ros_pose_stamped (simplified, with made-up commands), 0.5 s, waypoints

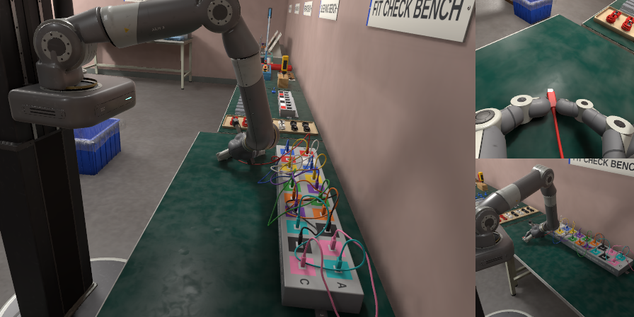R 400 415 761, -50 66 -56, 72 68 15, 6, tips 0 -18 159, 30 124 157, 0 12 160, -30 125 157. Base. Camera 689 -799 1280, -20 90 -39, 97 24 6
pose: {position: {x: 0.3998, y: 0.4147, z: 0.7615}, orientation: {x: -0.315, y: -0.826, z: -0.245, w: 0.398}}
gripper: {position: 0.0060}
thumb: {thumb_x: 0.0000, thumb_y: -0.0178, thumb_z: 0.1586}
index: {index_x: 0.0303, index_y: 0.1243, index_z: 0.1571}
middle: {middle_x: 0.0000, middle_y: 0.0115, middle_z: 0.1603}
ring: {ring_x: -0.0303, ring_y: 0.1250, ring_z: 0.1566}
base: {forward: 0.0000, left: 0.0000, turn_left: 0.000}

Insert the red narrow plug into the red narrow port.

pose: {position: {x: 0.4008, y: 0.4150, z: 0.7603}, orientation: {x: -0.313, y: -0.826, z: -0.249, w: 0.397}}
gripper: {position: 0.0000}
thumb: {thumb_x: 0.0000, thumb_y: -0.0133, thumb_z: 0.1554}
index: {index_x: 0.0303, index_y: 0.1173, index_z: 0.1631}
middle: {middle_x: 0.0000, middle_y: 0.0032, middle_z: 0.1554}
ring: {ring_x: -0.0303, ring_y: 0.1176, ring_z: 0.1630}
